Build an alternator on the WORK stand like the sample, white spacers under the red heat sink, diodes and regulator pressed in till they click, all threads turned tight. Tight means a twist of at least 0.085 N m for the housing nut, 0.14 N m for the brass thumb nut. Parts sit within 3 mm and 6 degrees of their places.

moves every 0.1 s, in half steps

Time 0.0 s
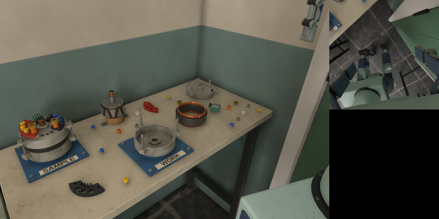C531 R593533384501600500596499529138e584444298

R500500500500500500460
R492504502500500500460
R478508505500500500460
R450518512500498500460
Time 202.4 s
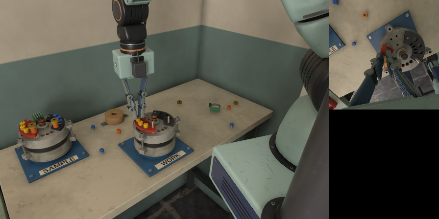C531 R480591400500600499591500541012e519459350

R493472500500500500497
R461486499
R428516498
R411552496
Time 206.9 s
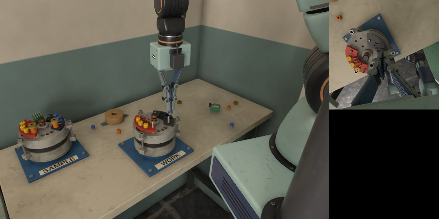C531 R504589406501600499591500542001e531453353

hold
hold
hold
hold
R500508500
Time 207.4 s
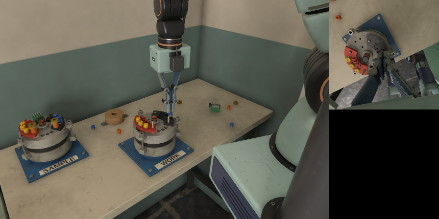C531 R504590406501600499591500542001e531454354

R500514500500502500500
R499516502
R499514502
R500518500
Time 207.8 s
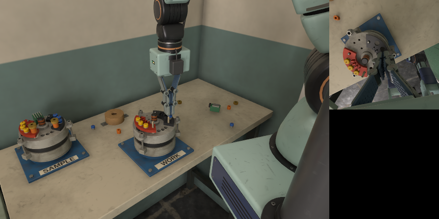C531 R504592406501600499591500541001e529455355

R500526500
R500530500
R500530500
R500530500
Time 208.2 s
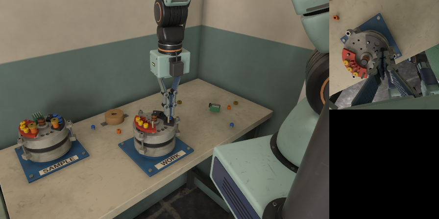C531 R504593406500600499591500541001e528455356

hold
hold
R500516500
R500504500501500498510
R500500500501500498506
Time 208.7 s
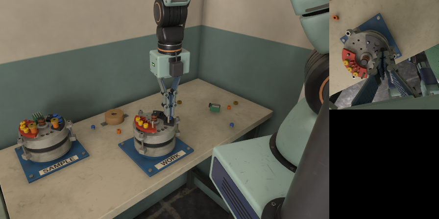C531 R504593406501600499591499541001e528455355

hold
hold
hold
hold
R500490500
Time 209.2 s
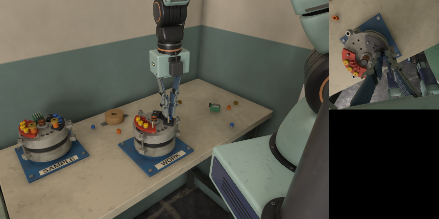C531 R504593406501600500591499541011e528455355

R503476502
R523472512
R546484524500498500497
R570508534499496502500e517500522
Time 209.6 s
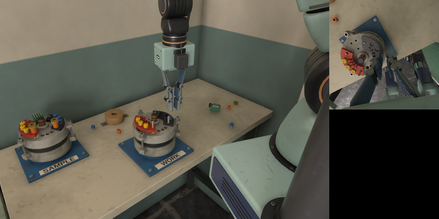C531 R509588409501600500591499542010e533453355

R585530541500494500500
R589540546500494500500
R591540547500494500500
R592542545500494500500
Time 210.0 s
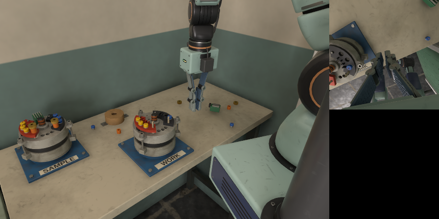C531 R527596418500600499589500546008e536456365

R592542545501494498500
R589540546501494498500
R587540545503494499500
R584538543502496501500
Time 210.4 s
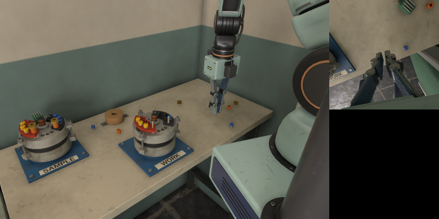C531 R547605428500600499587500550008e542461380

R577534539500496500500
R557524529
R534514517501498498500
R515506507
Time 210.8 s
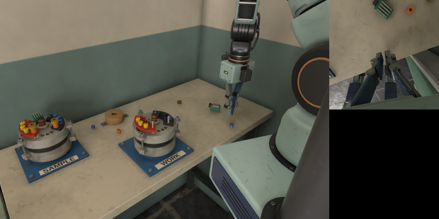C531 R559611434500600499586501551008e548466389

hold
hold
R500500500
hold
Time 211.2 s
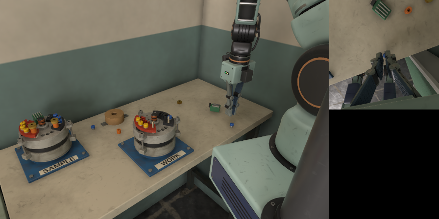C531 R560611435500600499586500552008e549466389

R501508498
R503518495
R505530492
R506536490500502500500
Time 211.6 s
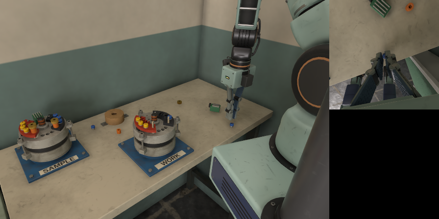C531 R561615434500600499586500551008e549468391

R504532493
R502522497
hold
R500504500500500500492
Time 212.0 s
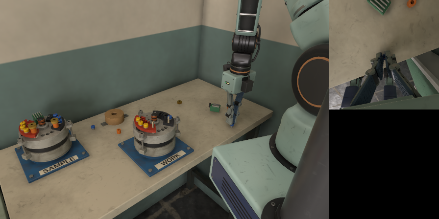C531 R561619433500600499586500551008e550470394

hold
hold
hold
hold
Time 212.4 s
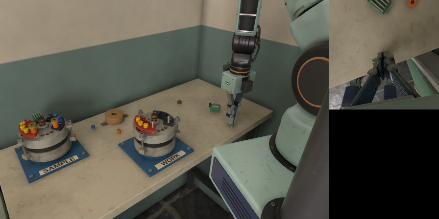C531 R561619433500600499586500551001e550470394

hold
hold
hold
R500488500
R494472499e489482479
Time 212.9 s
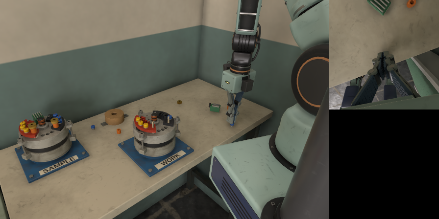C531 R561617433500600499586500551001e550469394

R467456489500498500500e473470460
R437448477500496500500e460464442
R414448468500494500500e454464434
R405450464500492500500e455468432
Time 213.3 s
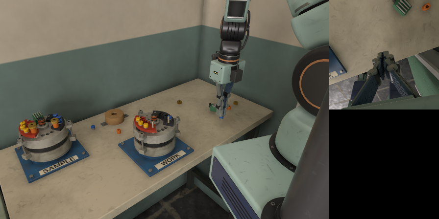C531 R547606428500600500584500554001e543462382

R403452463500492500500
R403454463500494500500
R402452465497494501500
R400452464497492501500
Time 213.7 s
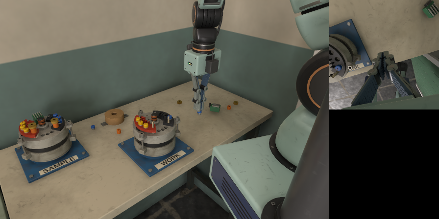C531 R526596420501600500582499558001e536457368

R402454465499492502500
R403456463500494500500
R408462466500494500500
R417474470499494502500
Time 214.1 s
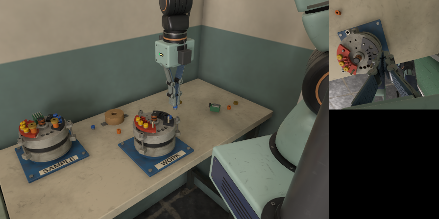C531 R505587412501600500578499562001e533454357

R450500483e480506487
R483522494
R497520501
R502508501500500500500
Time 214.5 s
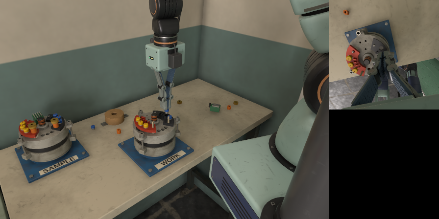C531 R501590410501600499578500563001e529455356

hold
hold
R500506500
R500512500500502500500
